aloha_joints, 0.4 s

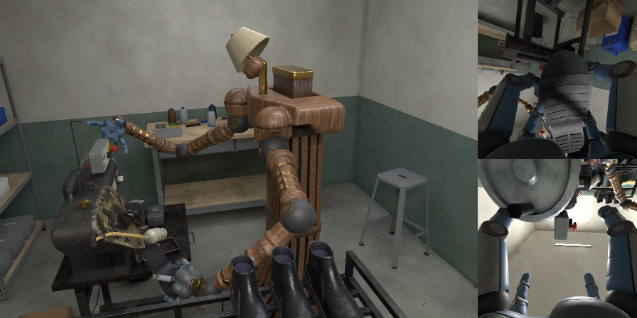R joints 49 56 -38 85 122 -81 -98, 762 -257 1293, 18 98 -1, -70 14 70, 195, tips 0 -107 180, 110 0 179, 0 110 179, -110 0 179. L joints 82 85 -136 101 8 37 9, 568 331 839, 41 -84 -35, 40 51 -76, 97, tips 0 77 178, 39 -8 178, 3 -39 178, -75 10 179. Torso joints 325. Base. Camera 635 1615 1823, -26 -90 -36, -96 29 -4
[1.428, 1.479, -2.367, 1.766, 0.135, 0.647, 0.156, 0.49, 0.000, 0.077, 0.178, 0.039, -0.008, 0.178, 0.003, -0.039, 0.178, -0.075, 0.010, 0.179, 0.855, 0.972, -0.667, 1.486, 2.133, -1.410, -1.716, 1.00, 0.000, -0.107, 0.180, 0.110, 0.000, 0.179, 0.000, 0.110, 0.179, -0.110, 0.000, 0.179, 0.325, 0.000, 0.000, 0.000]

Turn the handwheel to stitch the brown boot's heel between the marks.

[1.401, 1.500, -2.381, 1.763, 0.173, 0.649, 0.235, 0.42, 0.001, 0.042, 0.172, -0.001, 0.020, 0.153, 0.000, 0.005, 0.153, -0.040, -0.023, 0.171, 0.853, 0.970, -0.668, 1.481, 2.137, -1.411, -1.714, 1.00, 0.000, -0.108, 0.180, 0.110, 0.000, 0.179, 0.000, 0.110, 0.179, -0.110, 0.000, 0.179, 0.324, 0.000, 0.000, 0.000]
